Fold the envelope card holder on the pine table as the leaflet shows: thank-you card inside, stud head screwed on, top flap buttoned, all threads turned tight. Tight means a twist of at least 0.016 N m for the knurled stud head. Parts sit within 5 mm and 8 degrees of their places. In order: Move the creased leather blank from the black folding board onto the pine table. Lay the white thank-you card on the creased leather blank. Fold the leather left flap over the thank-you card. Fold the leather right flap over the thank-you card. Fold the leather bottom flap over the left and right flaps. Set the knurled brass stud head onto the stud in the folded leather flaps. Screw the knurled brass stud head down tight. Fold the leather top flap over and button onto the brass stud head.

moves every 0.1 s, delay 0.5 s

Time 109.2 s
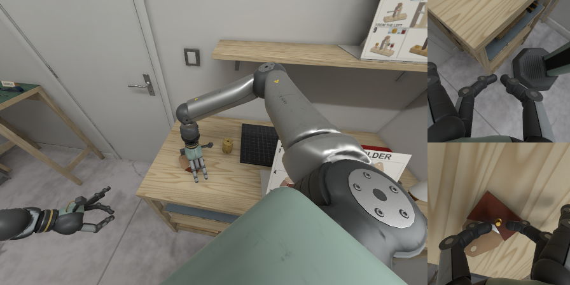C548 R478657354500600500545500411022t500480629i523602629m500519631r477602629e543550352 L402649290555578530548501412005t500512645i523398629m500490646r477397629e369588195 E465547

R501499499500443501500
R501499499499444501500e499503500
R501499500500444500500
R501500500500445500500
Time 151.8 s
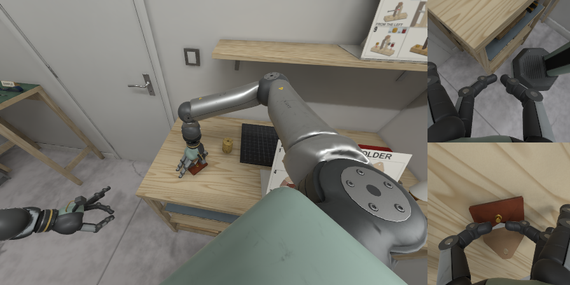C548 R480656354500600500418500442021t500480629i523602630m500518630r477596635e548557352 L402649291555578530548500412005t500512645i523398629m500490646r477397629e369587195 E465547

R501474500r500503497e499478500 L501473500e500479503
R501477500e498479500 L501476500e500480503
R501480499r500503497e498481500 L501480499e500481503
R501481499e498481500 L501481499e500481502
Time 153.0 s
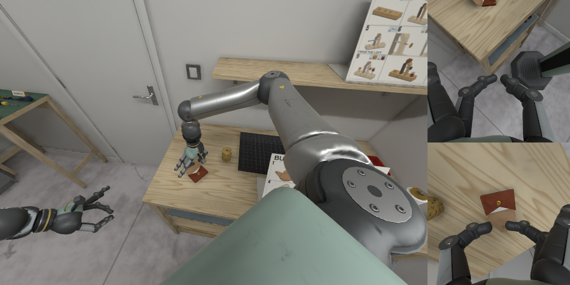C548 R480655354500600500419500442021t500480629i523603629m500518630r477601631e548557352 L402647290555578530548500412005t500512645i523398629m500490646r477397629e368588195 E465547

hold
hold
hold
hold
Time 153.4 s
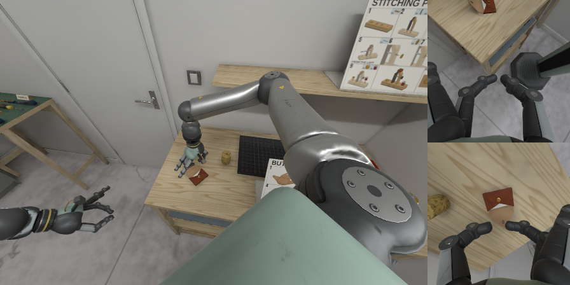C548 R480655354500600500418500442021t500480629i523603629m500518630r477601631e548557352 L402648290555578530548501412005t500512645i523398629m500490646r477397629e369588195 E465547

hold
B501502496
B502507487
B504514476
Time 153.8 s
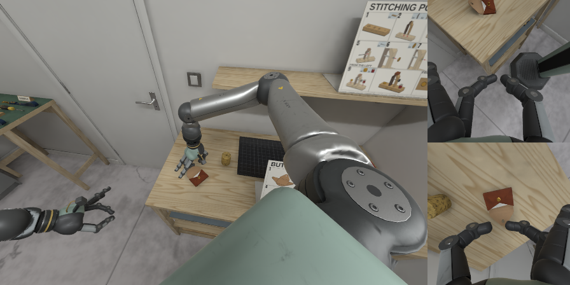C548 R480656354500600500418500442021t500480629i523603629m500518630r477601631e548557352 L402649290555578530548500412005t500512645i523398629m500490646r477397629e369587195 E465547

R499499499 B506520466
B508526457
B509531449
B510535441
B512538433
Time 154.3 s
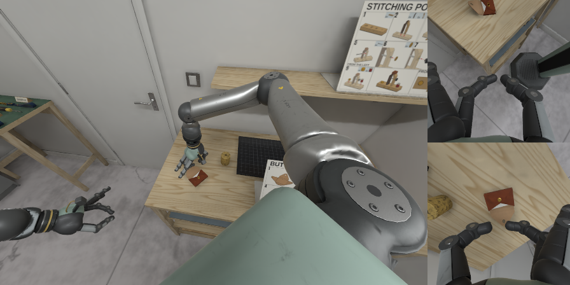C548 R480656354500600500418500442021t500480629i523603629m500518630r477601631e547557351 L402649290555578530548501412005t500512645i523398629m500490646r477397629e367587196 E465547

B514541428
L501499500 B515543424
B515544423
B515545422
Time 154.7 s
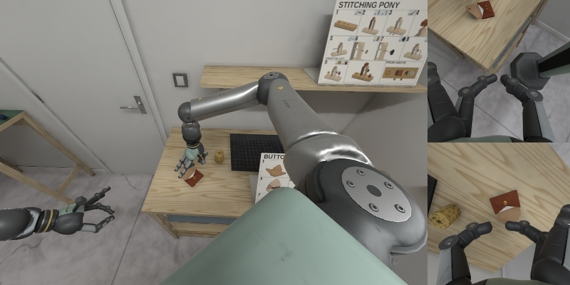C548 R480656354500600500419500442021t500480629i523603629m500518630r477601631e549557350 L402649290555578530548500412005t500512645i523398629m500490646r477397629e366587198 E465547

B515545422
B515543424
B514541428
B512539432
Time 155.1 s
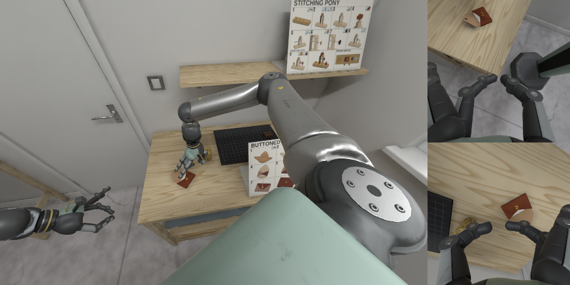C548 R480656354500600500418500442021t500480629i523603629m500518630r477601631e547557352 L402649291555578530548501412005t500512645i523398629m500490646r477397629e368587196 E465547

B511536439
B510532446
B508526454
B506521463
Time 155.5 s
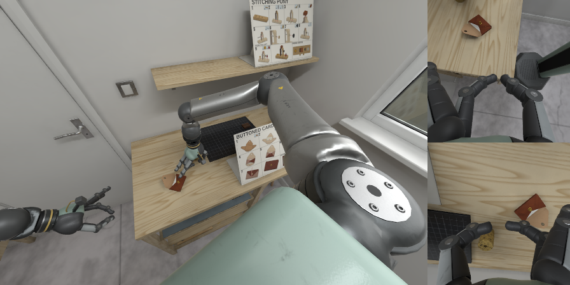C548 R480656354500600500419500442021t500480629i523603629m500518630r477601631e548557353 L402649291555577530548500412005t500512645i523398629m500490646r477397629e369587196 E465547

B505515473
B503509484
hold
hold
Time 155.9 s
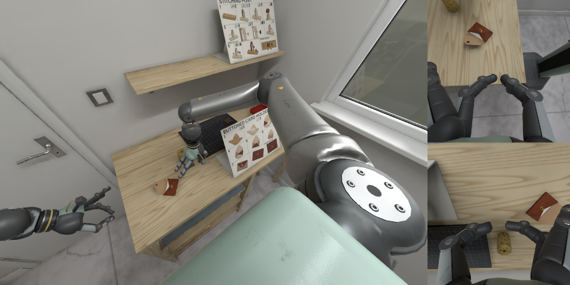C548 R480656354500600500419500442021t500480629i523603629m500518630r477601631e549557351 L402649291555577530548500412005t500512645i523398629m500490646r477397629e368587197 E465547

B500500500
Rt500497503m500503503
Rt500485513m500516512
Rt500466519m500536518
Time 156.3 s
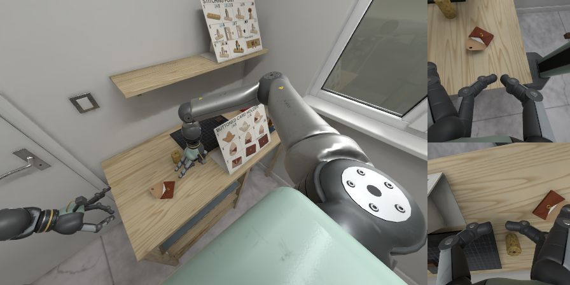C548 R480656354500600500419500442021t500480629i523603629m500518630r477601631e548557352 L403649290555578530548500412005t500512645i523398629m500490646r477397629e369587195 E465547

Rt500453514m500546513
Rt500460506m500540505
Rt500474499m500524498
Rt500485497m500511498
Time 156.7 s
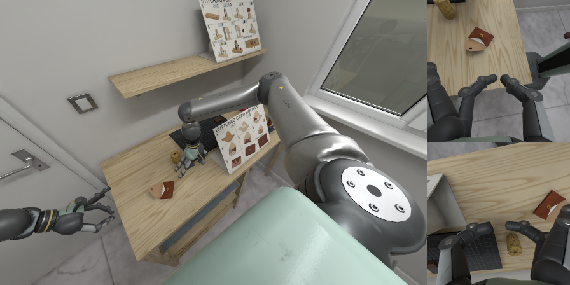C548 R480656354500600500418500442022t500480629i523603629m500519631r477601631e547557352 L402649290555578530548501412005t500512645i523398629m500490646r477397629e368587195 E465547

Rt500493498
Rt500497499m500500499r500502498
R500499499500501501500t500503499m500495500 L501500501
R499500498500502503500t500507499m500492500 L502501503
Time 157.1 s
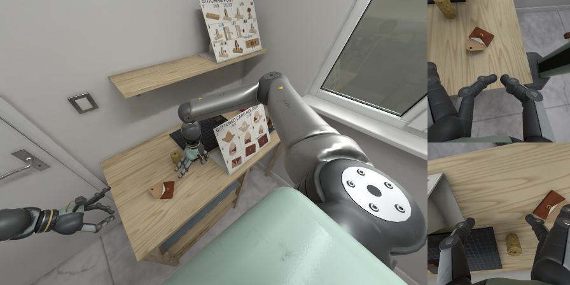C548 R480656353500600500419500442107t500439648i523603629m500563648r477601631e548557352 L402649290555578530548500412005t500512645i523398629m500490646r477397629e369587195 E465547

R496500495499505505500t500509499m500490500 L503504507501501499500
R494500493498508508500t500510500m500490500 L504507512503501498500
R491501491498511512500t500510500m500489500 L504511518503501497500t500501500m500499500
R488502489497514515500t500508500m500489500 L504513521503501497500
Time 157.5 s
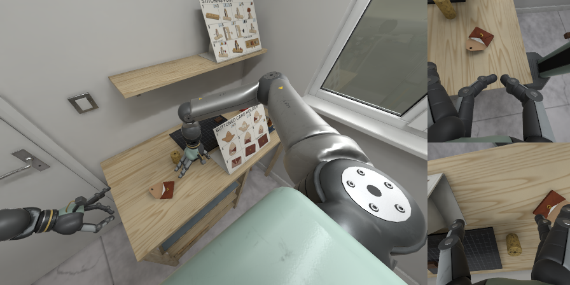C548 R480656354500600500418500442126t500426645i523603629m500573646r477600631e548557352 L402649290555578530548500412005t500512645i523398629m500490646r477397629e369587195 E465547

R486504488496516517500t500507500m500489500 L505514524504501497500
R484504487496518517500t500506500m500489500 L505516525505500497500
R485505486496520517500t500506500m500488500 L505517525505500498500
R485505486496521516500t500507500m500488500 L505517523504500499500
